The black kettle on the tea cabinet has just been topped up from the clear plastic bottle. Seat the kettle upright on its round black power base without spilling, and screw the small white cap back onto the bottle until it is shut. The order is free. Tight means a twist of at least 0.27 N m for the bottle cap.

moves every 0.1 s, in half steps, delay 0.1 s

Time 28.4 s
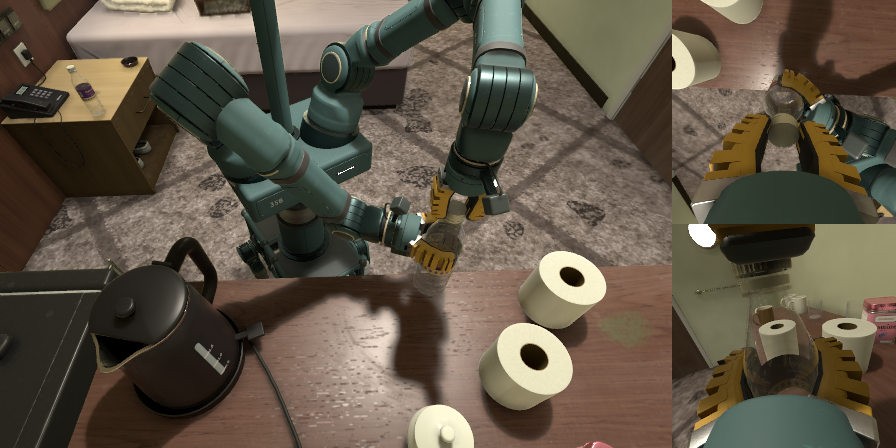C552 R549636343595500468468500405054e455566354 L545612344500600500400500508029e559561427

L502502500500522500500
L500504500500562500500
L500504500500592500500
L500504500500604500500
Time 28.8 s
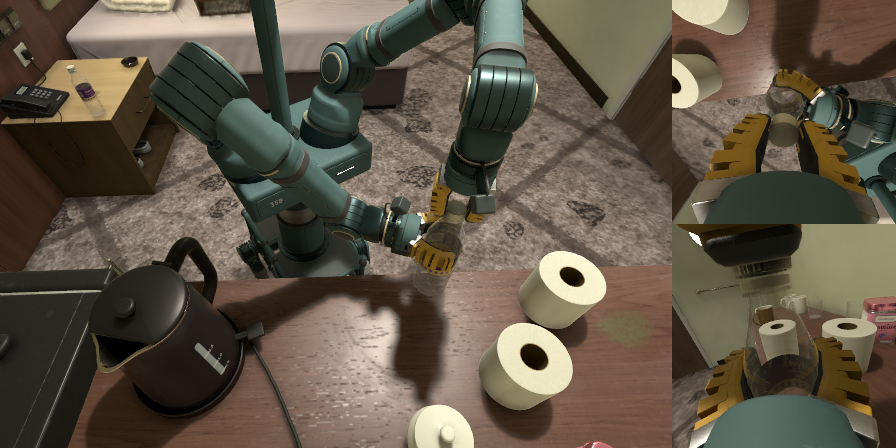C552 R549636343595500468468500405054e455566354 L545612344500600500406500534029e560562427

L502504500500608500500
L502504500500606500500
L502504500500606500500
L502504498498606500500
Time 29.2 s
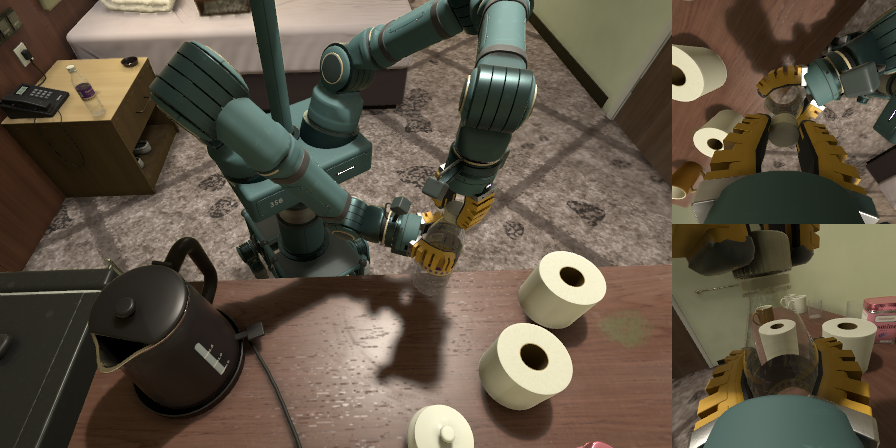C552 R549636343595500468468500405054e455566354 L545612344500600500455500589029e563566426

L500504498500608500490
L502504498500608500500
L500504498500606500500
L502506500500606500500
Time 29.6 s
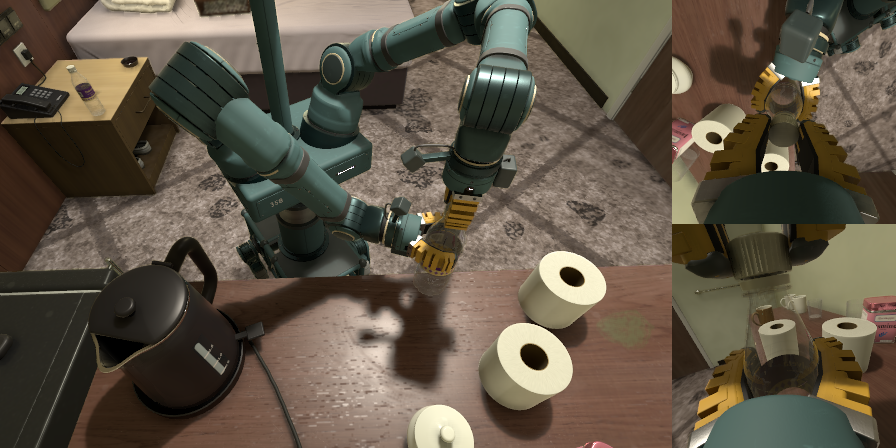C552 R549636343595500468468500405054e455566354 L545612344500600500528500596029e566570425

L502506500500608500500
L502506498500606500500e517534491
L502506498500600502500
L500506498500586502500
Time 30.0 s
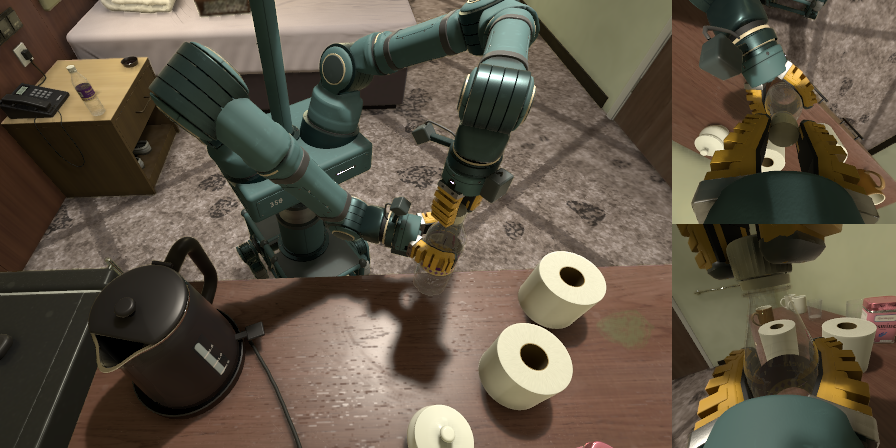C552 R549636343595500468468500405055e455566354 L545612344501600500586499552028e569575424

L500506498500574500500
L500504498500564500500
L500504498500548500500
L498504500500528500500
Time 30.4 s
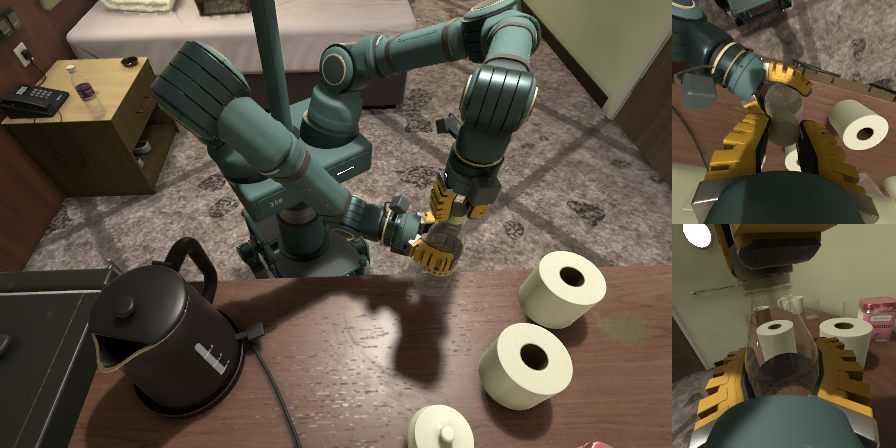C552 R548636343594500466466500406057e455566354 L545613344500600500600500508028e571579423

hold
hold
hold
L496504500500506502526
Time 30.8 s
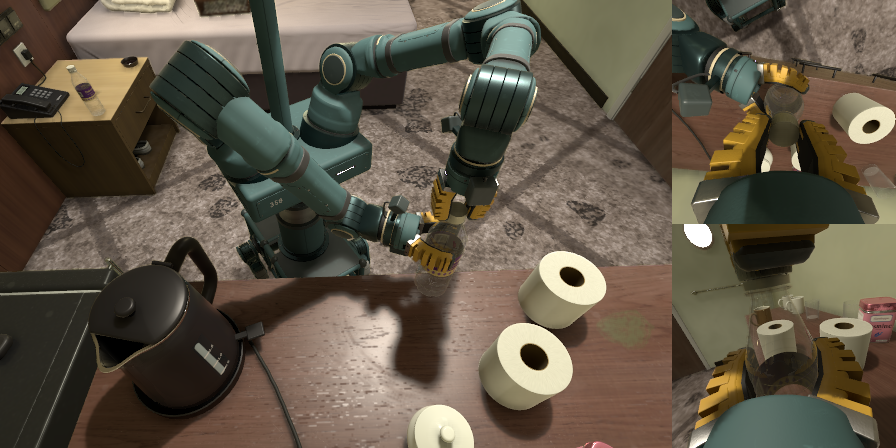C552 R548636343594500466466500406057e455566354 L546613344500600500600500502028e571580423

hold
hold
hold
hold
hold
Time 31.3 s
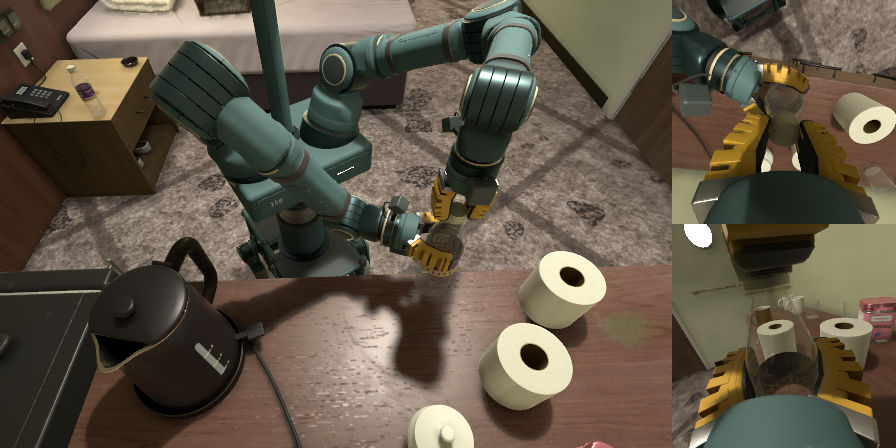C552 R548636343594500466466500406057e455565354 L545613344500600500600500502028e571580423

hold
hold
hold
hold
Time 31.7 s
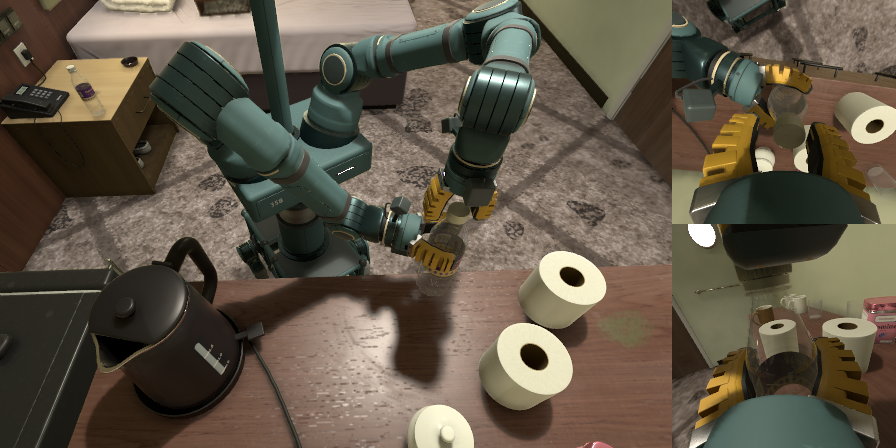C552 R549636343595500468468500405057e455566354 L545613344500600500600500500051e571580423

L502490500
L502472500
R500500500500500500525 L495454512494500496500
L488442533484500493500
L484444555473500492500
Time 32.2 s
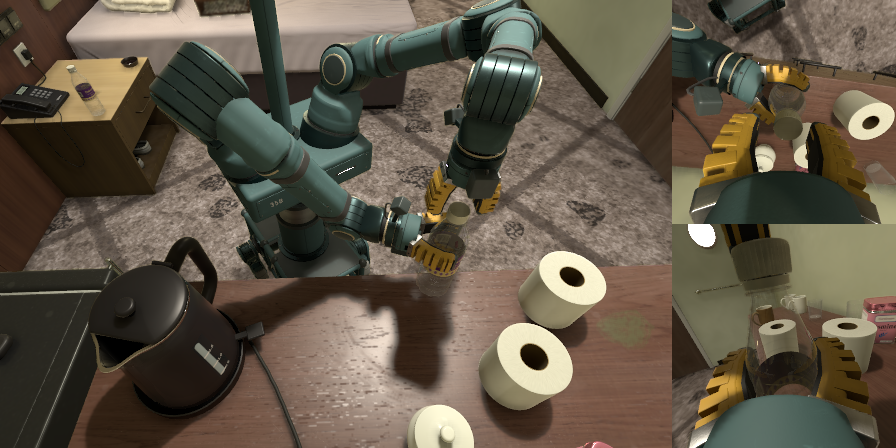C552 R549636343595500468468500405057e455566354 L545608345500600498600500500051e570578424

L480456567467500490500
L480472563469500490500
L483484547478500493500
R490502503 L490492527488500497500
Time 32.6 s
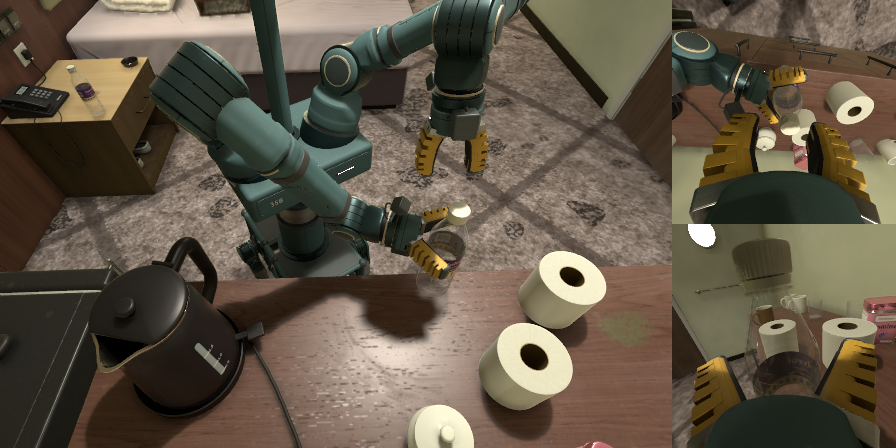C552 R549635343595500468468500405087e455566354 L541599357508597478600492500051e573568442

R474504508 L497496510
R451504515
R427500523 L500500500500500500500
R421498525 L500500500
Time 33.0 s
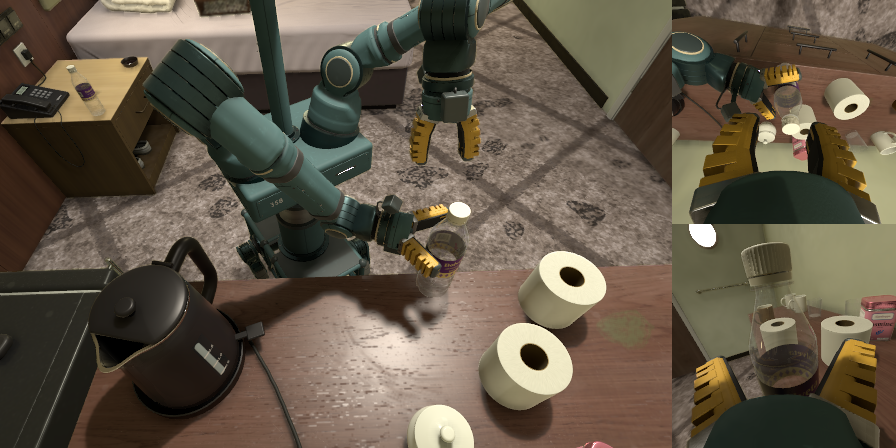C552 R544636345595500468468500405087e452565354 L540598360509596472600491501051e574566448

R435496522
R463498512
R484500505
hold
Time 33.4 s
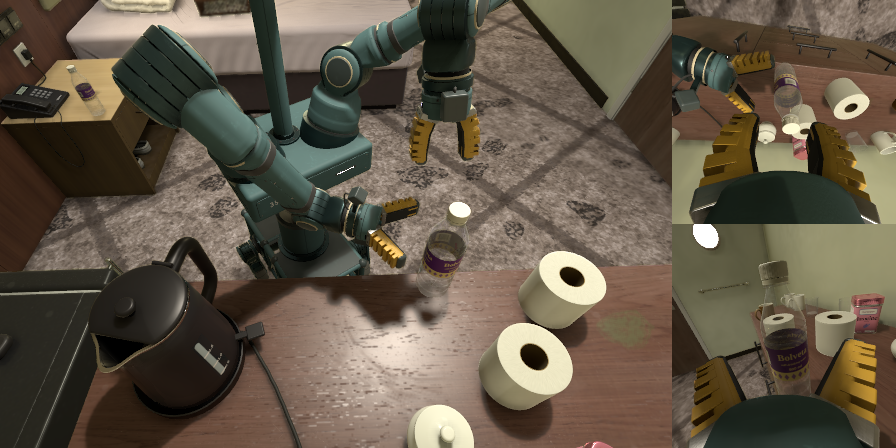C552 R531635349595500468468500405087e445561355 L540598360509596472600491501051e574566448

hold
hold
hold
hold
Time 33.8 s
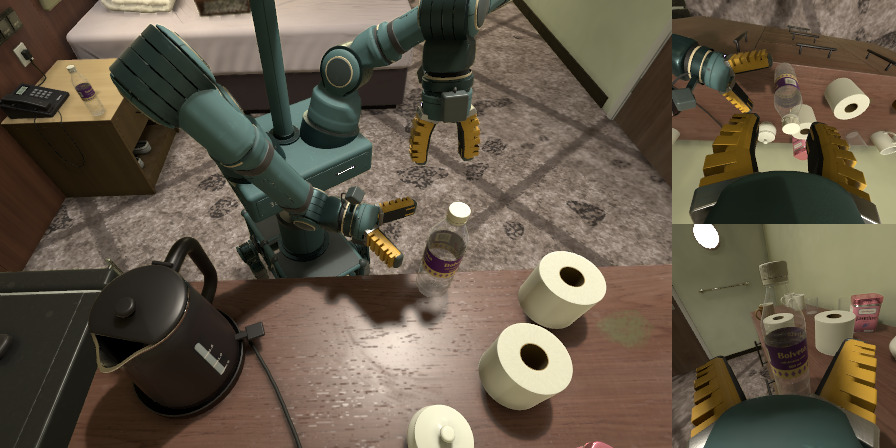C552 R530636349595500468468500405087e445561355 L540598360509596472600491501051e574566448

hold
hold
hold
hold
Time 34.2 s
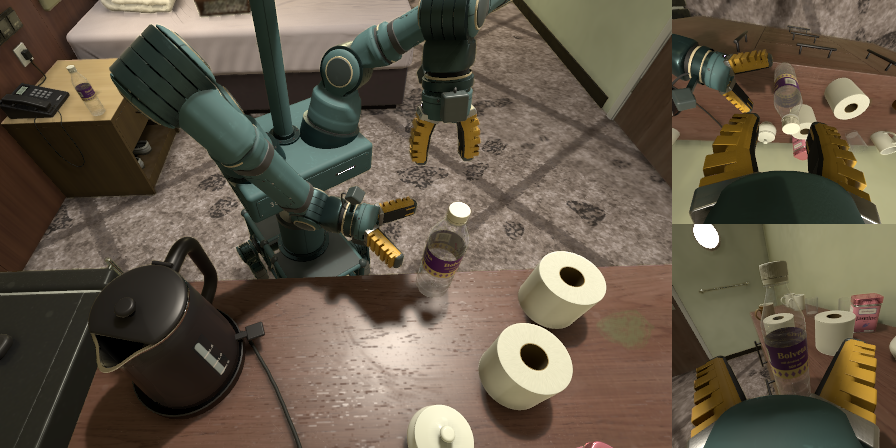C552 R530636349595500468468500405087e445561355 L540598360509596472600491501051e574566448

done
